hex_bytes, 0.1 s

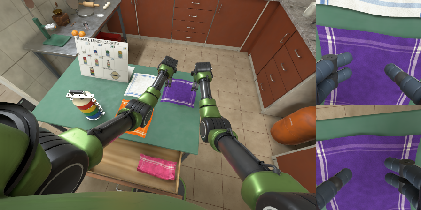R 256 729 610, 0 100 -1, -21 -1 -98, 43, tips 0 -31 146, 12 30 147, -12 30 147. L 80 729 649, 0 100 -1, 21 1 98, 43, tips 0 31 146, 12 -29 147, -12 -30 147. Base. Camera 1653, 0 85 53, 100 0 0

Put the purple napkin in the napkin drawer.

800800800800800800A74800800800800800800800800800800800800800800800A6C800800800800800800800800800800800800
